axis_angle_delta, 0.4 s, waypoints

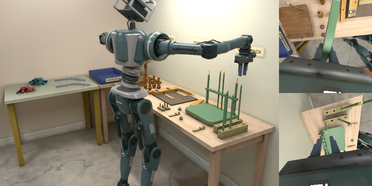R 420 -588 362, 0 1 -100, -96 26 0, 28. L 453 485 345, 1 -1 -100, -56 -83 0, 19. Base. Camera -1093 -1319 765, 63 71 -31, 74 -67 -3

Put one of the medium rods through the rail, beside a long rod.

right position: -0.4 -0.8 -0.1; rotation: -0.73 0.53 -0.42 0.1
left position: 0.0 0.0 0.0; gripper: 0.0
base: 0.0 0.0 0.0
